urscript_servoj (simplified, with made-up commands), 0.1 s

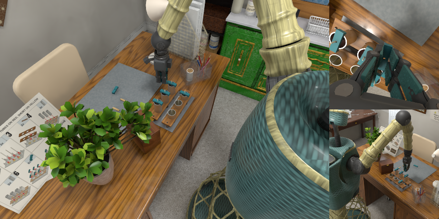R joints 150 23 -7 125 -40 -25 14, 574 -382 173, 1 0 -100, 7 -100 0, 15. Torso joints 646. Base. Camera 296 335 942, 21 -56 -80, -95 -32 -3
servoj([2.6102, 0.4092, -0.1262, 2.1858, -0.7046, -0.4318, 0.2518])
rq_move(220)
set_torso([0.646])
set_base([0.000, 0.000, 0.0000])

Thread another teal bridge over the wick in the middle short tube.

servoj([2.6563, 0.3430, -0.1767, 2.3043, -0.6593, -0.3534, 0.3613])
rq_move(255)
set_base([0.000, 0.000, 0.0003])
